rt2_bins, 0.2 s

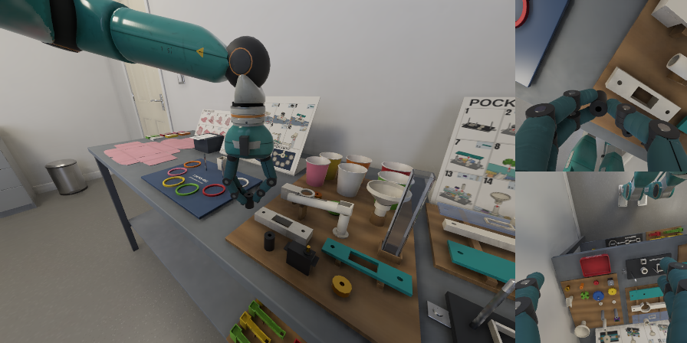R 285 -332 370, 0 0 -100, 0 100 0, 126, tips 0 -75 146, 12 74 147, -12 74 147. L 377 299 77, 1 0 -100, 60 -80 1, 8, tips 0 13 145, 12 -12 146, -12 -12 146. Base. Head 46 24. Camera 172 66 270, 64 66 -41, 72 -70 0

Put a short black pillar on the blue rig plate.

0 128 128 128 128 128 128 0 128 128 128 128 128 128 128 128 128 137 170 134 129 129 128 255 128 128 128 128 128 128 128 128 128 128 128 128 128 128
